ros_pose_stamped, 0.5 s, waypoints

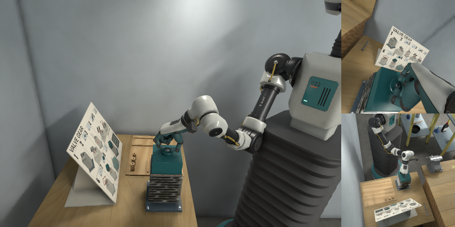R 510 -294 229, 3 -4 -100, 57 -82 5, 10, tips 17 29 107, 18 64 108, 7 43 72, -10 40 63, -22 40 57. Base. Camera 942 199 698, -60 -68 -43, -77 63 8
pose: {position: {x: 0.5097, y: -0.2938, z: 0.2291}, orientation: {x: 0.954, y: 0.299, z: 0.008, w: 0.022}}
gripper: {position: 0.0096}
thumb: {thumb_x: 0.0172, thumb_y: 0.0290, thumb_z: 0.1066}
index: {index_x: 0.0179, index_y: 0.0642, index_z: 0.1083}
middle: {middle_x: 0.0067, middle_y: 0.0430, middle_z: 0.0723}
ring: {ring_x: -0.0103, ring_y: 0.0405, ring_z: 0.0629}
little: {little_x: -0.0220, little_y: 0.0399, little_z: 0.0566}
base: {forward: 0.0000, left: 0.0000, turn_left: 0.000}

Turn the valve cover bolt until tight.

pose: {position: {x: 0.5099, y: -0.2932, z: 0.2298}, orientation: {x: 0.936, y: 0.350, z: 0.008, w: 0.020}}
gripper: {position: 0.0095}
thumb: {thumb_x: 0.0173, thumb_y: 0.0291, thumb_z: 0.1066}
index: {index_x: 0.0177, index_y: 0.0646, index_z: 0.1082}
middle: {middle_x: 0.0057, middle_y: 0.0439, middle_z: 0.0744}
ring: {ring_x: -0.0103, ring_y: 0.0406, ring_z: 0.0659}
little: {little_x: -0.0214, little_y: 0.0395, little_z: 0.0585}
